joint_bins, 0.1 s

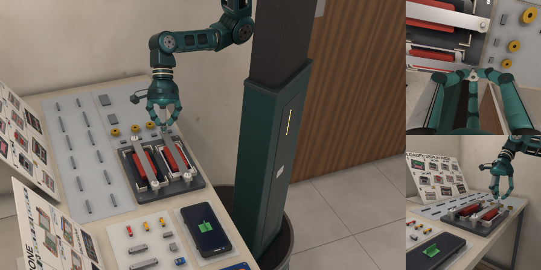R joints -70 -13 114 34 -79 123, 112 262 83, 0 0 -100, 60 -80 0, 18, tips 0 -17 152, 15 8 153, -16 9 152. Torso joints 825. Base. Camera -661 1200 1030, 43 -64 -63, -82 -58 3

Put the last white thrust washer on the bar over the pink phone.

128 128 127 128 129 127 6 128 128 128 128 128 128 128 128 128 128 128 128 128
